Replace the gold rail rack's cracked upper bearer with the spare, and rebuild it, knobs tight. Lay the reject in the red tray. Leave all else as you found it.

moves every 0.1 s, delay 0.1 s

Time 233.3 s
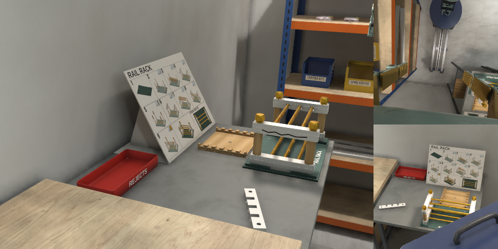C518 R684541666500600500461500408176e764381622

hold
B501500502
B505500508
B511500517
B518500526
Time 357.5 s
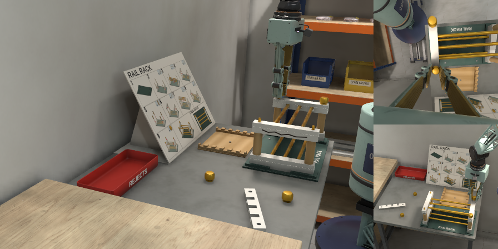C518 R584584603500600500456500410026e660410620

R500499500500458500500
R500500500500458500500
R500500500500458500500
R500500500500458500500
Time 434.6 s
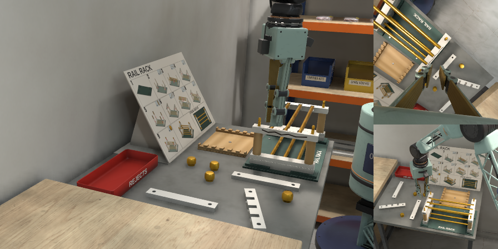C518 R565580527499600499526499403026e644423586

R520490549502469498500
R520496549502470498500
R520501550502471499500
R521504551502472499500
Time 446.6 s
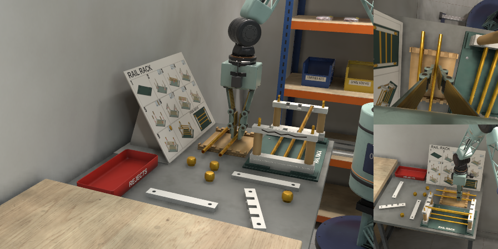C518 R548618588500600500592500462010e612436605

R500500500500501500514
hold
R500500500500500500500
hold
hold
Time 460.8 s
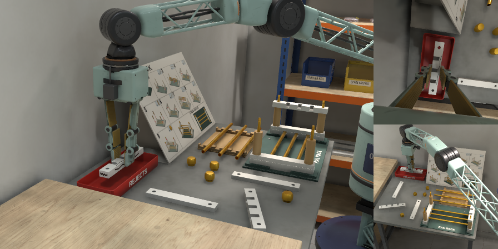C518 R461609510500600500592500462027e567518562

R500508500
R500515500
R500520500
R500518500
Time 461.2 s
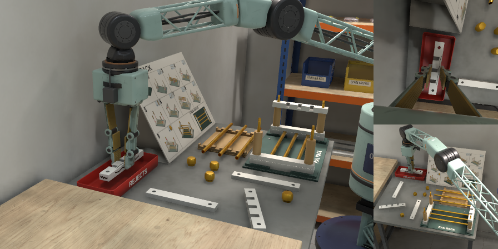C518 R461613510500600500592500462027e567521562

R500514500
R500510500
R500504500
hold
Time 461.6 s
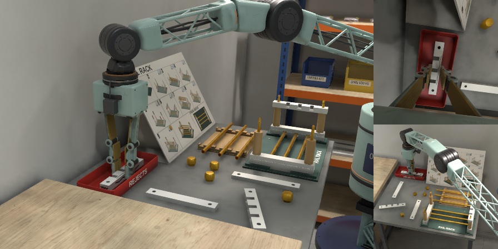C518 R461618510500600500592500462027e567521562

hold
hold
R500500500500500500515
hold
hold
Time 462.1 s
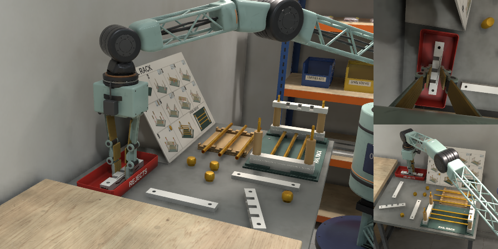C518 R461619510500600500592500462028e567521562

hold
hold
hold
R500499500
R500492500
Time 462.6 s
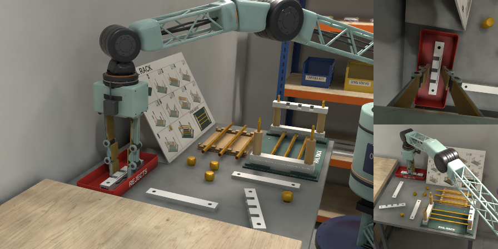C518 R461618510500600500592500462042e567521562

R500484500
R500476500500500500503
R502475499
R509478496500499500500
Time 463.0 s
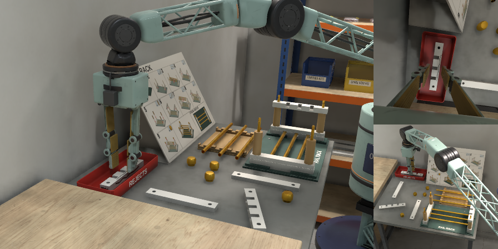C518 R461611510500600500592500462045e567519562

R518481490500498500500
R530484483500497500500
R539488477500495499500
R546491475500494499500
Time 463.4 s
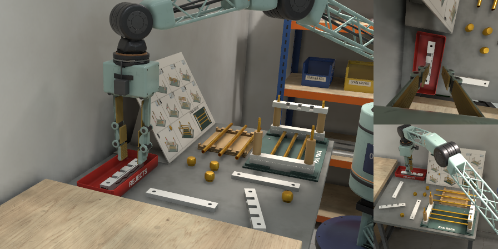C518 R473604504500600500594500466045e576501560

R547494473500494500500
R548496473501494500500
R547497473501494499500
R547499473500493498500
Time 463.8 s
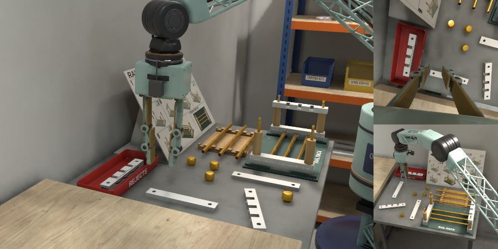C518 R491602495498600500596502474045e586486556

R546500474500493498500
R547502473500493498500
R547503473500493499500
R547504474500493499500
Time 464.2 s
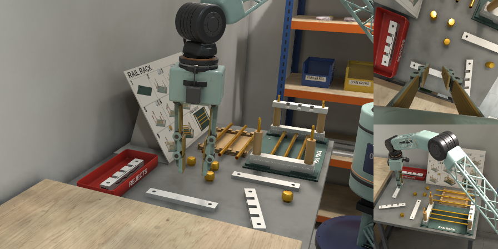C518 R514603484499600500599502485045e601472550

R547505474500494498500
R546507474500494498500
R545509474500495498500
R541513476500495499500
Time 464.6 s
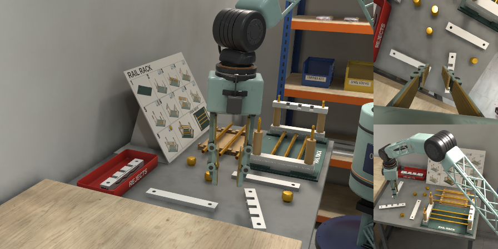C518 R531605475499600500600501493045e609467545

R534516480500496499500
R523516488
R511514494499499498500
R503508499
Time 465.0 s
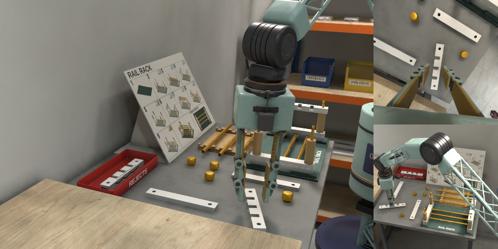C518 R544612469499600501600501497045e616466539

hold
R499500500
hold
R500502500
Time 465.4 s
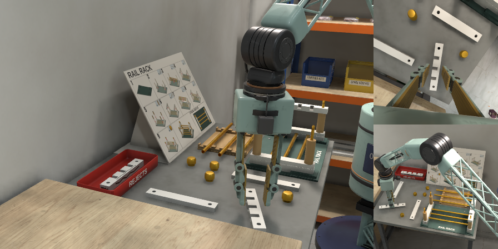C518 R544613469500600500600500497045e615467539

R501507500
R501514499500499500500
R501516499
R500512500500500500470
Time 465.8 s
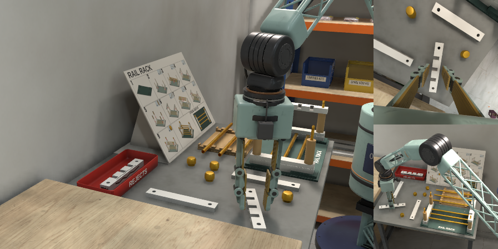C518 R545617468500600500600500498045e615468539

R500507500
hold
hold
hold
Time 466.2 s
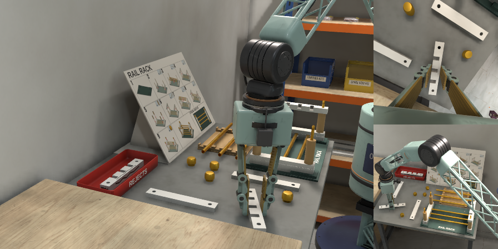C518 R545620468500600500600500498027e614470538

hold
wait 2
R500492501500501500500
R501483503500503500500
R506473511500511500500
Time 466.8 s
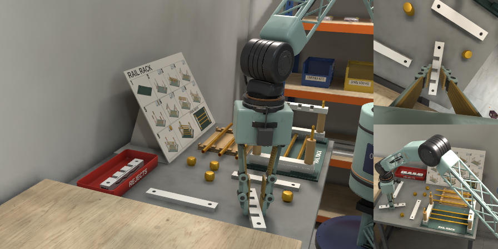C518 R545618469500600500600500497027e615468539

R511469519500519500500
R516465529500527500500
R519466534501532499500
R520470536501535498500
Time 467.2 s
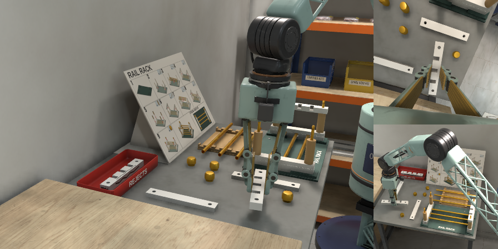C518 R549605478498600499594501466027e622453549

R519472535502536498500
R519475534502537498500
R519477533502537498500
R519478534501536498500
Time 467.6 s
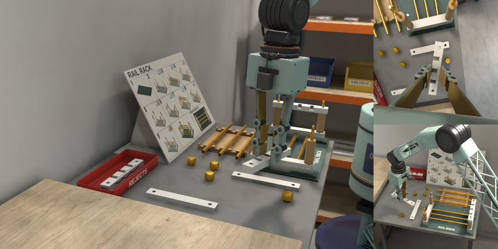C518 R556594493499600499564500423027e630440561

R519478534501536498500
R519479536501536498500
R520480537502536498500
R522480540502536498500
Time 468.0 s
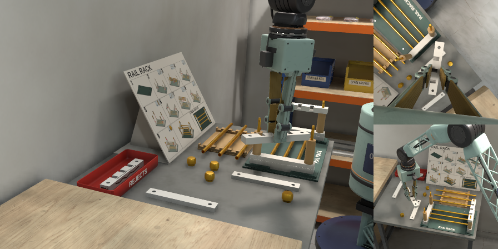C518 R563586506499600498523499403027e636432570

R523481542502535498500
R521487540501529499500
R518494533501522499500
R511504521502514498500
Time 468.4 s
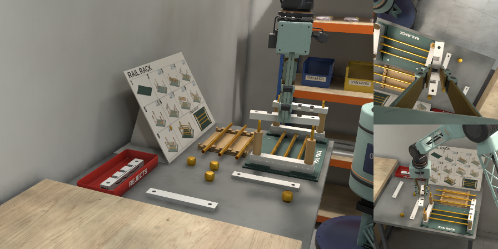C518 R572578525498600498471498404027e648421585

R505509510502507498500
R501509502
hold
hold
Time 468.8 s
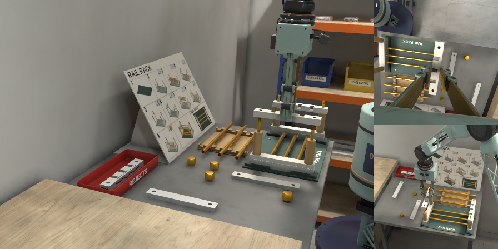C518 R574581529500600500462500408027e647422585

hold
hold
R500501500500501500500
hold
R500503500
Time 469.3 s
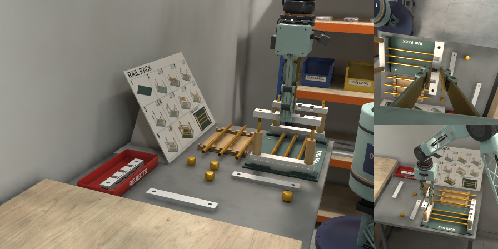C518 R574581529500600500461500408027e646422584

R500505500
R500507500
R500506500
R500505500
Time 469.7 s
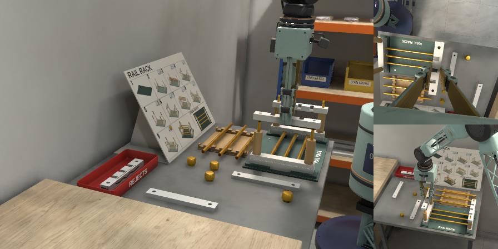C518 R574583529500600500461500408027e645423584

R500505500
R500506501
R500506500
R500506500
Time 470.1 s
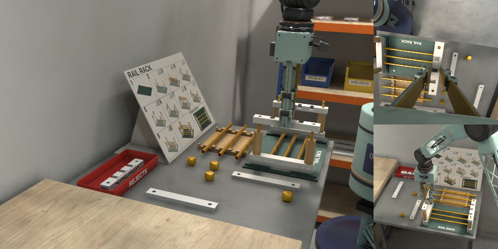C518 R574586529500600500461500408027e644423583

R500505500
R500505500
R500506500
R500506500
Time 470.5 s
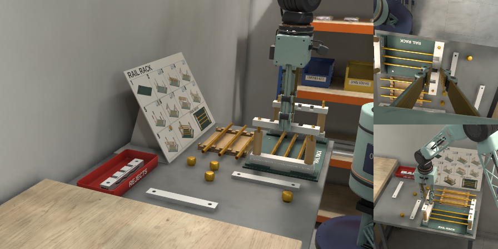C518 R574588529500600500461500408027e643424582

R500506500
R501506500
R500506500
R500506500
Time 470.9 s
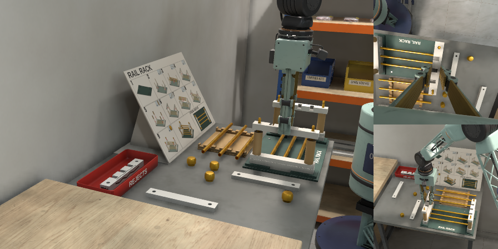C518 R574591529500600500461500408027e642425581

R500505500
hold
R500500500
hold
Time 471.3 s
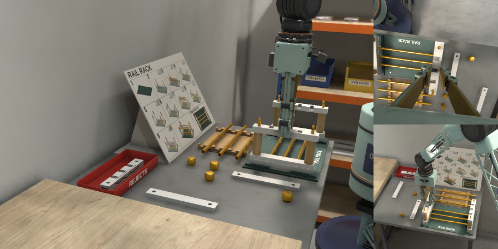C518 R574592529500600500461500408027e641426580

hold
R500500500500500500515
hold
hold
hold
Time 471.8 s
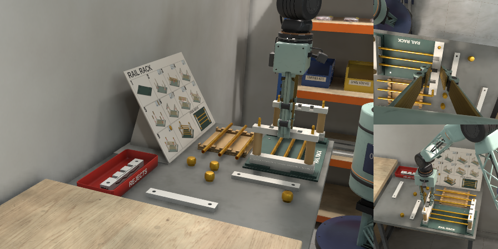C518 R574592529500600500461500408039e641426580

hold
hold
R500495500
R500488500
R500481503500498500484
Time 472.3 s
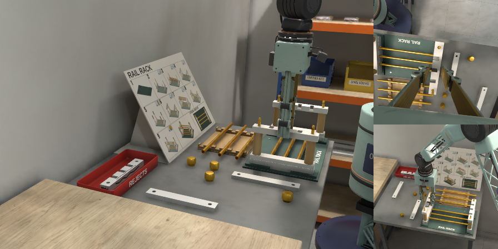C518 R574590529500600500461500408042e642425581

R499479507500495500500
R496483518500488500500
R494492532500480500500
R492502543500474500500
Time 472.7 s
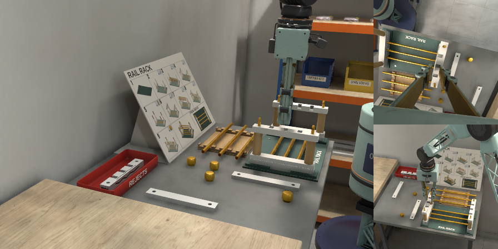C518 R572583536500600500477500403026e645421588

R491508546501469500500
R492512545501467500500
R491515542501466500500
R493516541502466500500
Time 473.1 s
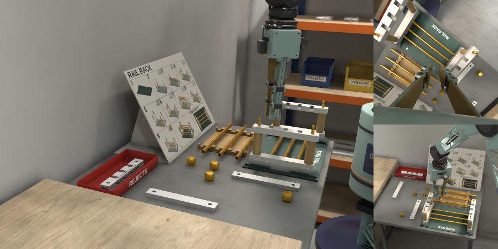C518 R568588555500600498524498403026e642421596

R492518540502466501500
R493521540502465501500
R492525541501465501500
R493529539502465500500
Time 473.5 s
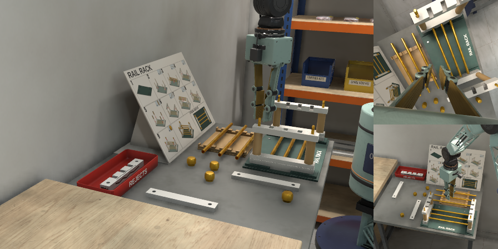C518 R563596571500600499568499427026e635423601

R494533535502468501500
R494535527502473501500
R497530518501482501500
R498522507501490501500
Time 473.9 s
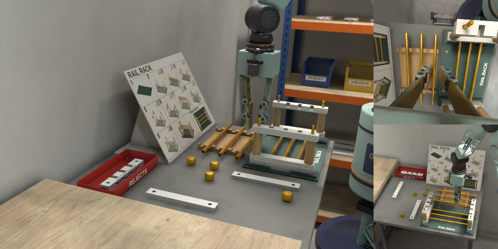C518 R560610583501600499591499459026e624428604

R500510502
hold
R501500500
hold
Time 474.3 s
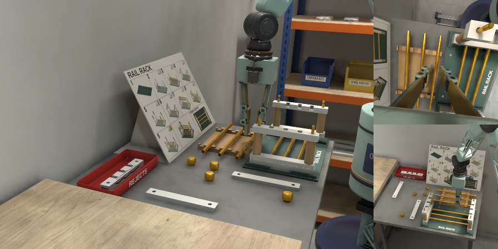C518 R560613583500600500592500462026e622430604

hold
hold
R499506500
R499511500
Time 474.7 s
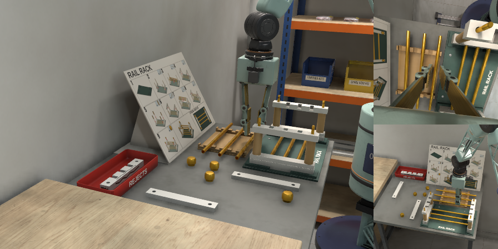C518 R560613583500600500592500462026e621430603

R500513500
R501509500500500500474
R500505500
hold
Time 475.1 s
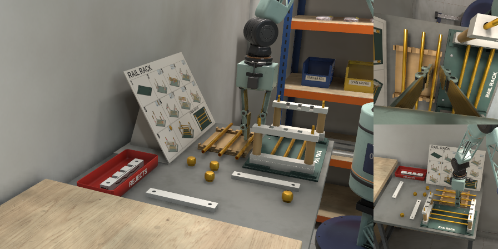C518 R560618583500600500592500462021e618432602

hold
hold
hold
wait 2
R500491500
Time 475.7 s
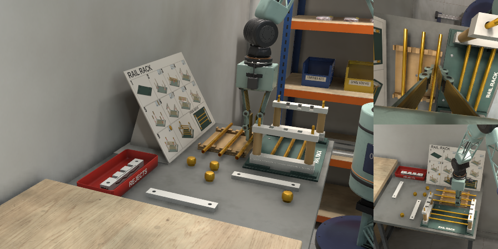C518 R560618583500600500592500462010e618432602

R500481500
R500467500
R500461500
R501459500
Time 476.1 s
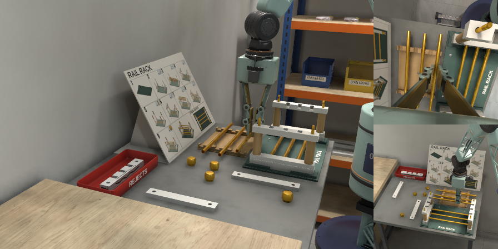C518 R560608583499600500592501462010e627426605

R500464500
R500474499
R500484500
R500494500
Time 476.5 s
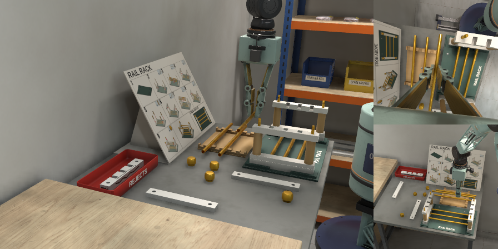C518 R560594583499600500592500462010e635421608

hold
hold
hold
R501493499
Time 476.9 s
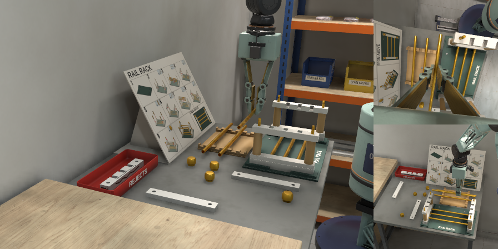C518 R560594583500600500592500462010e635421608

R504485498
R512476494
R521473490
R531473485
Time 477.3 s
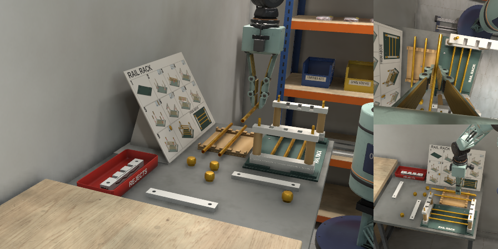C518 R564587582500600500592500461010e641419609

R539477481
R543484479
R545490478
R545498477
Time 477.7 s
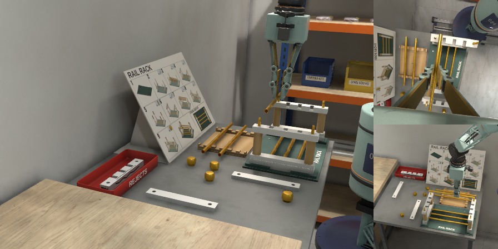C518 R580578575498600501592502461010e658412609

R544505478
R537515482
R528522487
R515523493
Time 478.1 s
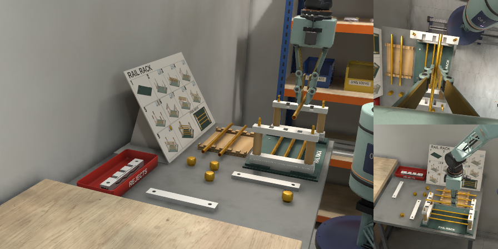C518 R598583567498600501592502462010e667410607

R506517498
R501510500
hold
hold
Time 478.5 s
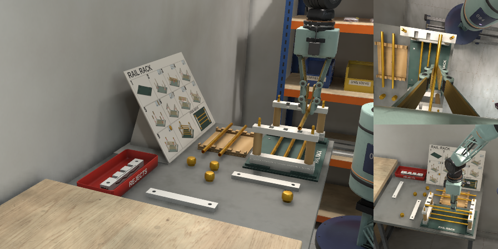C518 R600587566500600500592500462010e664411605

hold
R500502500499500501500
R500504500497500502500
R500505501496500502500
R500505501496499502500
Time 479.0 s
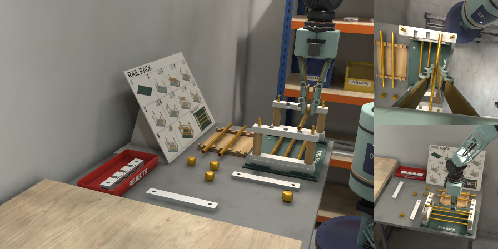C518 R600589567499600497592500462010e664411606

R501504501
R501503501
R501501501500500500500
R501501502
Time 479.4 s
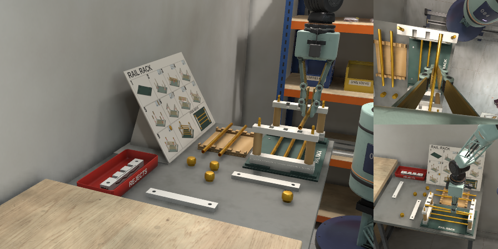C518 R600590567497600494592500462010e664411606

R501501502501500499500
R500503501502500499500
R499504499503500499500
R499503499504500499500
